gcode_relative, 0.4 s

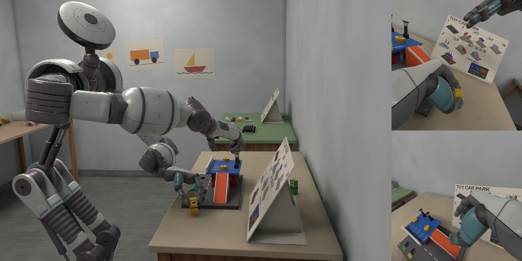R 708 -185 252, -17 65 -74, 97 26 0, 50, tips 21 23 153, 30 93 154, 6 93 154. L 595 -226 57, 36 -70 -62, -89 -46 0, 23, tips 21 -34 153, 29 -76 155, 5 -78 154. Base. Camera 849 -1588 601, -17 97 -20, 99 16 -4

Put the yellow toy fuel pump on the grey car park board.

T2 G91 G1 X-46.6 Y16.5 Z52.1 A0.0 B0.0 C3.5 S8.4
T2 M100 (index) 0.4 1.5 -0.5
T2 M100 (middle) -0.1 1.0 -1.0
